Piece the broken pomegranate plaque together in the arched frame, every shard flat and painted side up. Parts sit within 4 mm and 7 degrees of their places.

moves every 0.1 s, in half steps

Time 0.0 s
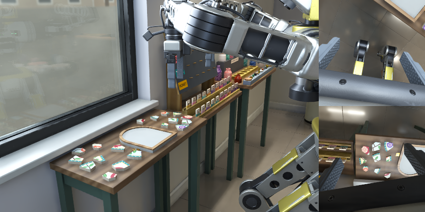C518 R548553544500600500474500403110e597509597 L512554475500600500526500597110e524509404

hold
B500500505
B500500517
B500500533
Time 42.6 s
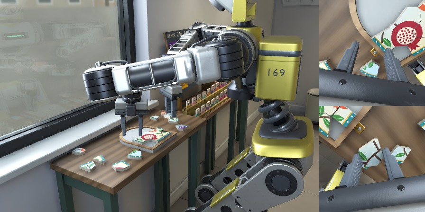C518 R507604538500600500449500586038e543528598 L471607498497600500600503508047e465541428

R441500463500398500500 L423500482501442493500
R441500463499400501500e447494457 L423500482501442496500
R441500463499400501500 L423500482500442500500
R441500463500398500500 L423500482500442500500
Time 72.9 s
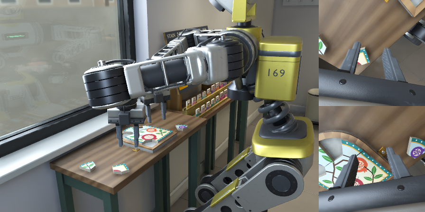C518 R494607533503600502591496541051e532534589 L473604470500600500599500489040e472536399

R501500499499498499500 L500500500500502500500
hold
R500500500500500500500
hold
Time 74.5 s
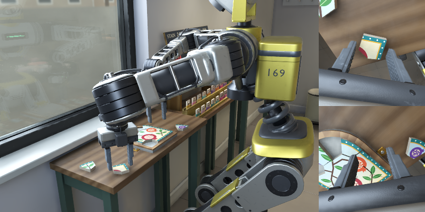C518 R495607533504600502591496542051e532534589 L467615456500600500591500542055e480539388

L500508497
L500510500500500500500
hold
L500502500
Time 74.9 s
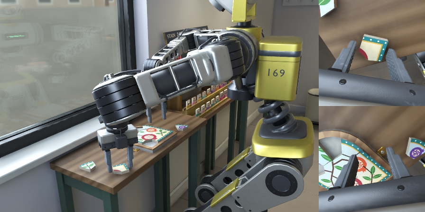C518 R495607533504600502591496542051e532534589 L467617456500600500591500542055e480540388

hold
hold
L500500500500500500485
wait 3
L500498500500500500495
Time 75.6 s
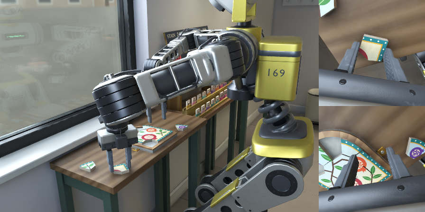C518 R495607533504600502591496542051e532534589 L467617456500600500591500542044e480540388

R503500500500496500500 L500488500
R507502501500492500500 L501476501500502500500
R516502504499486501500 L503464506500510500500
R523504502499480501500 L507458513500522500500
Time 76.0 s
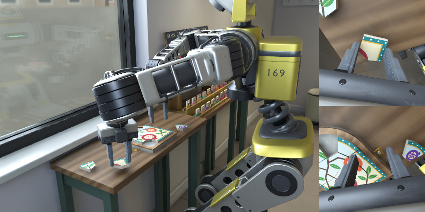C518 R497607533503600501587497549051e533534590 L467611456500600500593500537044e480538388

R527504504499474501500 L513456524500544500500e487480513
R531506505497470503500 L519460535500566500500
R533506507497470503500 L523476545500582500500
R533506504499470501500 L528492552500594500500
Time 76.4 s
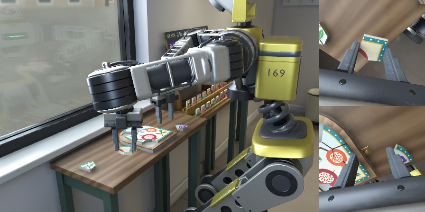C518 R504609534501600500574499567051e537535594 L472604465500600500599500485044e476535393

R533504504499468501500 L531500552500598500500
R534504505499468501500 L529500550500598500500e473498551
R534504505500470500500 L529500550500598500500e474496556
R533506504500470500500 L528500552500598500500e476494557
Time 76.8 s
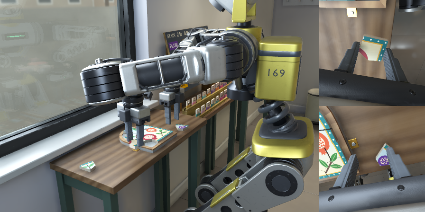C518 R511610535500600500556500583051e541534597 L478604476500600500562500422044e470535404

R533506504500468500500 L529500553500598500500
R531506505500470500500 L531500552501600499500
R528504505500474500500 L529504550501600499500
R524502504500478500500 L528510549501596501500
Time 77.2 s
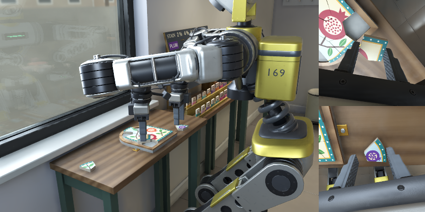C518 R518611536500600500537500593051e545534599 L484605487500600500492500400044e466535418

R517502503500484500500 L525514546501586501500
R508502500500492500500 L522514538500572500500e494500550
R503502500 L515512525500548500500e496496535
L509508514500526500500
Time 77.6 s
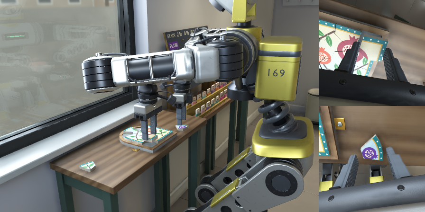C518 R519611536500600500531500595051e546534600 L489608495500600500448500415044e464536428

L503504506501512499500
hold
L500498500500500500500
L500498500
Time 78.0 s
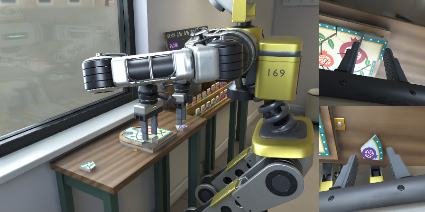C518 R519611536500600500531500595051e546534600 L489608495500600500445500416044e464536429

L500500500
R500504500 L499506499
R500506500 L499512496499500501500
R500508500 L499514496
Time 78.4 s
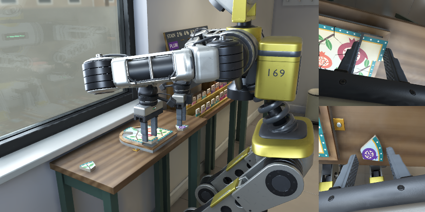C518 R519612536500600500531500595051e546535600 L489610494499600500445499416044e464537429

R500508500 L500514500
R501508499501498499500e493500496 L499510507501500499500
R501508499e493500496 L500504511
R500508500500500500500e497502497 L499500510503500497500
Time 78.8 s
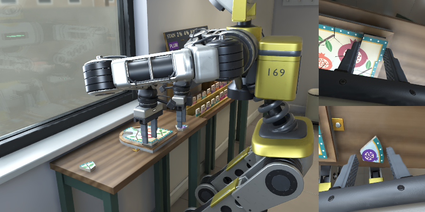C518 R519614536500600501531499595051e545535599 L489612496500600500445500417044e464538430

R501510501e500502500 L500502506504500499500
R500510500 L500504503506500497500
R499510499 L500506500507500496500
R500508500 L499504499507500496500
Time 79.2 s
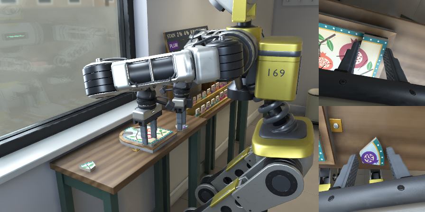C518 R519616536500600500531500595051e545536599 L488613496503600505445506417044e464539428

L501504499506500497500
L501502499
hold
R500500500
hold
R500500500500500500485 L500500500500500500510
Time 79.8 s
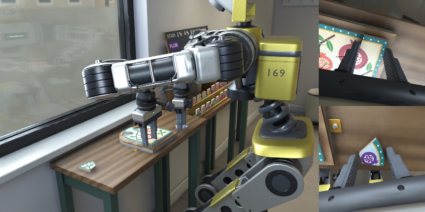C518 R519616536500600500531500595051e545536599 L489613496504600507445508417044e465540426

L500500500500500500504
hold
hold
R500498500 L500498500
R500488500500500500495 L500490500
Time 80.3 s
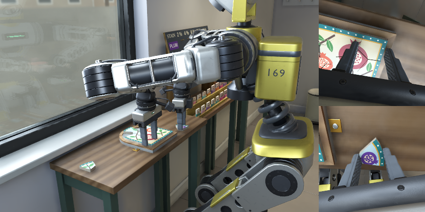C518 R519616536500600500531500595040e545536599 L489613496504600507445508417048e465540426

R497476500500498500500 L499482499500498500500
R491464497500492500500 L493474493500494500500
R481458493499480499500 L483472486499486499508
R462456485500460500500 L466482475497472500500
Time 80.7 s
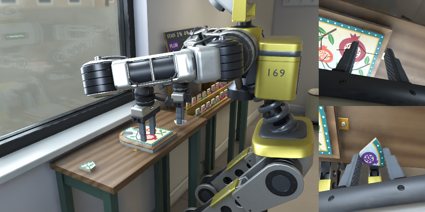C518 R517609536500600500524500597040e544532599 L487608495504600506450507414056e465537423

R442460477500440500500 L448494464494458503500
R427476472500424500500 L434500450493448502500
R419492469500416500500 L428502445493442502500
R415500468500412500500e444490451 L425502442493438502500
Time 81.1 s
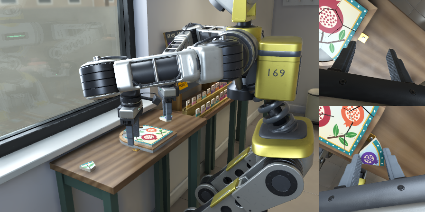C518 R502604530501600500471500596040e534529591 L473607485501600503485503401056e467536413

R415500468500410500500 L425500442493438502500
R415500468499410501500 L427500443494438500500
R416502466499410501500 L427502443497438500500
R415504468499410501500 L427504443500438500500
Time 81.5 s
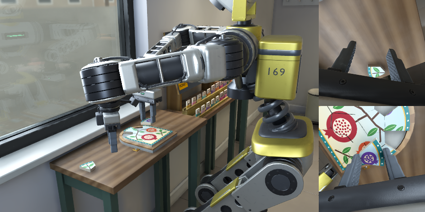C518 R486604523501600500422500563040e523529579 L459607474500600499527499404056e470535404

R419508469500412500500 L430508446501440501500
R426512473501422501500 L436512452500446500500
R439514477500434503500 L446514461500456500500
R459512485499454501500 L464514474499470501500
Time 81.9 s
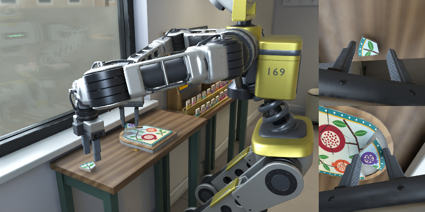C518 R468606516500600500400500501040e515533567 L443610461501600500567499426056e473536398

R477510492500474500500 L481510485499484501500
R490506499 L491506494e499496501
R497502500 Le497494503
hold
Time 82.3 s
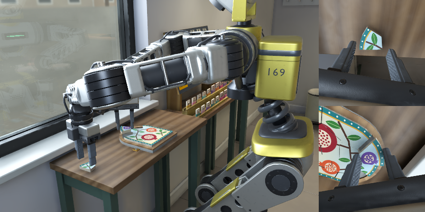C518 R464608515500600500401500489040e514534564 L440611459500600499573499431056e473536398

hold
L500498500
hold
R500504500 L500502500
